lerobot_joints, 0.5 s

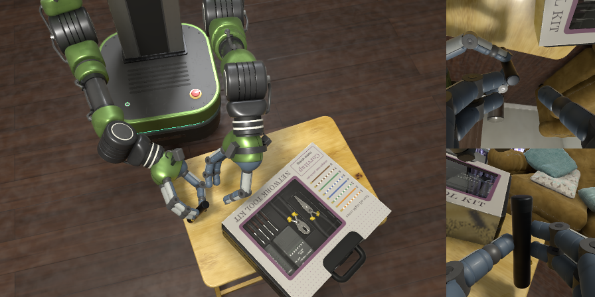R joints -14 26 67 58 -58 8, 774 60 701, 88 44 -19, 47 -77 43, 12, tips 0 -13 144, 12 16 146, -12 14 146. L joints -4 33 88 1 -64 -140, 767 116 780, 33 -45 -83, 89 43 12, 33, tips 0 26 145, 12 -25 146, -12 -24 146. Torso joints 370. Camera 1073 53 1573, -45 10 -89, 19 98 1
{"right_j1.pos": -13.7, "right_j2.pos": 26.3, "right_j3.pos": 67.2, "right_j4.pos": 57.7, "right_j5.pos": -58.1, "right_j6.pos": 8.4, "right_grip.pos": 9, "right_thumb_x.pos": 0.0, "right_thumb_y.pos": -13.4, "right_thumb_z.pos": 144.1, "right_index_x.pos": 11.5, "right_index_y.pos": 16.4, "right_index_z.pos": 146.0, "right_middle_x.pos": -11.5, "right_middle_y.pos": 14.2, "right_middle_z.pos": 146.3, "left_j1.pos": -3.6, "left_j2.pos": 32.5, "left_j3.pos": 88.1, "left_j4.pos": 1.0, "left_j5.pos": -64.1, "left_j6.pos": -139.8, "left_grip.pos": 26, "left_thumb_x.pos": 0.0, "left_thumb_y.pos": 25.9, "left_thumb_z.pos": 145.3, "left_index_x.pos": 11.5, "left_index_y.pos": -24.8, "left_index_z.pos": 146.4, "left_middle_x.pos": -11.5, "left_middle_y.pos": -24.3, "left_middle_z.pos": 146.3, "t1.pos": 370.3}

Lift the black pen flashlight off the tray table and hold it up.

{"right_j1.pos": -10.5, "right_j2.pos": 33.1, "right_j3.pos": 51.6, "right_j4.pos": 66.9, "right_j5.pos": -59.3, "right_j6.pos": -23.0, "right_grip.pos": 0, "right_thumb_x.pos": 0.0, "right_thumb_y.pos": 12.7, "right_thumb_z.pos": 130.0, "right_index_x.pos": 11.5, "right_index_y.pos": -6.7, "right_index_z.pos": 135.3, "right_middle_x.pos": -11.5, "right_middle_y.pos": -10.6, "right_middle_z.pos": 133.5, "left_j1.pos": -5.8, "left_j2.pos": 34.0, "left_j3.pos": 82.2, "left_j4.pos": 0.6, "left_j5.pos": -58.8, "left_j6.pos": -142.2, "left_grip.pos": 27, "left_thumb_x.pos": 0.0, "left_thumb_y.pos": 25.5, "left_thumb_z.pos": 145.7, "left_index_x.pos": 11.5, "left_index_y.pos": -23.8, "left_index_z.pos": 145.9, "left_middle_x.pos": -11.5, "left_middle_y.pos": -24.7, "left_middle_z.pos": 146.4, "t1.pos": 370.4}
